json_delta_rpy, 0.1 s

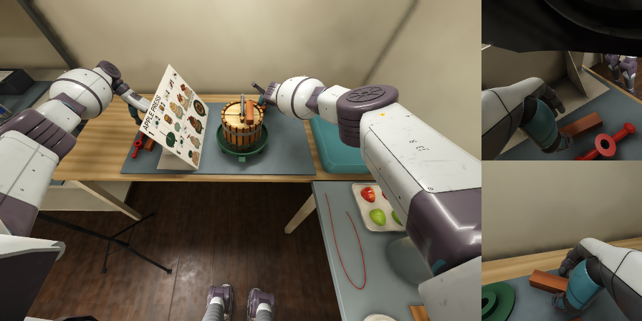R 985 -13 44, 20 40 -89, 89 -45 0, 46, tips 21 25 153, 29 91 155, 5 92 155. L 708 514 97, -17 1 -98, 2 100 0, 47, tips 21 -24 154, 30 -91 155, 6 -91 154. Base. Head 6 56. Camera 129 7 733, 56 6 -83, 11 -99 0

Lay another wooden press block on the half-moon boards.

{"right": {"grip": 0.34, "thumb": {"thumb_x": 0.0, "thumb_y": 3.6, "thumb_z": 0.0}, "index": {"index_x": 0.5, "index_y": -2.5, "index_z": 0.0}, "middle": {"middle_x": 0.0, "middle_y": -3.0, "middle_z": 0.0}}}
